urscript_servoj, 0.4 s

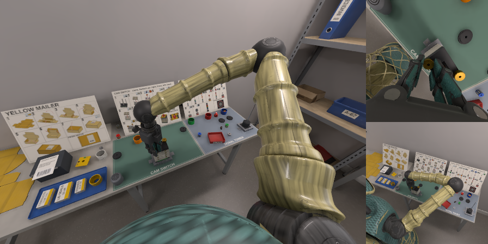R joints 117 34 66 130 -77 -70 -129, 518 -31 132, -1 0 -100, 62 -78 -1, 23. Torso joints 541. Base. Camera 129 -31 637, 70 -27 -66, -36 -93 0
servoj([2.0458, 0.5918, 1.1495, 2.2692, -1.3385, -1.2171, -2.2598])
rq_move(202)
set_torso([0.541])
set_base([0.000, 0.000, 0.0000])

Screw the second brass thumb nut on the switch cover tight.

servoj([2.1031, 0.5513, 1.0903, 2.2691, -1.3147, -1.1532, -1.4482])
rq_move(212)
set_base([0.000, 0.000, -0.0002])
